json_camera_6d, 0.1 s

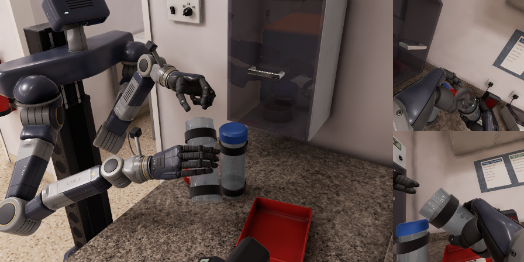R 29 67 891, 96 8 28, 29 -35 -89, 57, tips 15 12 124, 20 88 128, 4 80 125, -13 84 122, -28 90 109. L -3 -68 936, 11 78 -62, -97 22 10, 28, tips 15 -26 125, 24 -68 126, 7 -69 125, -9 -40 66, -21 -39 60. Camera 676, -3 -88 -48
{"right": {"position": [0.029, 0.067, 0.891], "rotation": [-0.029, -0.934, 0.357, 0.293, -0.350, -0.890], "gripper": 0.057, "thumb": [0.015, 0.012, 0.124], "index": [0.020, 0.088, 0.128], "middle": [0.004, 0.080, 0.125], "ring": [-0.013, 0.084, 0.122], "little": [-0.028, 0.090, 0.109]}, "left": {"position": [-0.003, -0.068, 0.936], "rotation": [-0.219, -0.589, -0.778, -0.969, 0.224, 0.103], "gripper": 0.028, "thumb": [0.015, -0.026, 0.125], "index": [0.024, -0.068, 0.126], "middle": [0.007, -0.069, 0.125], "ring": [-0.009, -0.040, 0.066], "little": [-0.021, -0.039, 0.060]}}

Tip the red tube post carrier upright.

{"right": {"position": [0.024, 0.072, 0.894], "rotation": [-0.032, -0.968, 0.248, 0.307, -0.246, -0.919], "gripper": 0.042, "thumb": [0.013, 0.047, 0.117], "index": [0.021, 0.082, 0.128], "middle": [0.004, 0.063, 0.121], "ring": [-0.013, 0.079, 0.121], "little": [-0.025, 0.086, 0.110]}, "left": {"position": [-0.008, -0.069, 0.957], "rotation": [-0.252, -0.504, -0.826, -0.964, 0.206, 0.168], "gripper": 0.071, "thumb": [0.015, -0.001, 0.125], "index": [0.024, -0.092, 0.126], "middle": [0.007, -0.093, 0.125], "ring": [-0.010, -0.040, 0.066], "little": [-0.021, -0.039, 0.060]}}
